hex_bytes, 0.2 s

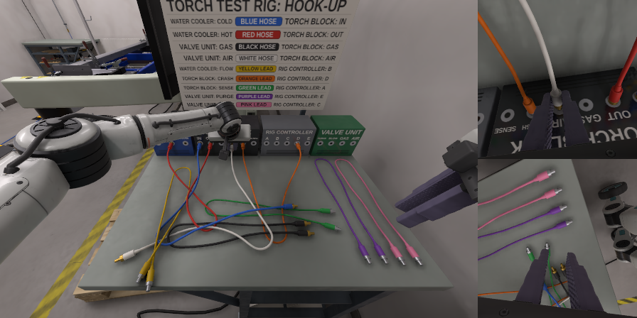R 334 307 194, -17 98 11, -51 0 -86, 27. L -27 414 558, 1 80 60, -100 1 1, 14. Base. Head -2 41. Camera 489, 0 65 76, 100 0 0

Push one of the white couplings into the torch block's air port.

800800800800800800C947D5800822800800800FEF800800800800800
